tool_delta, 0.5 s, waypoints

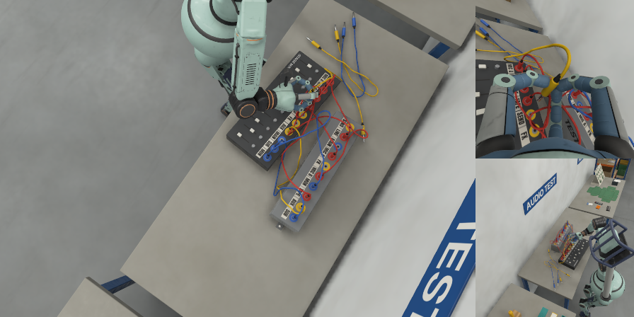R 249 1081 445, 93 27 24, 26 -5 -96, 8, tips 0 -16 132, 7 7 129, -6 7 130. Base. Camera 2143, 0 98 21, 100 0 0

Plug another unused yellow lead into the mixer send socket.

R412520517491510501492t500517489i486489487m514489485
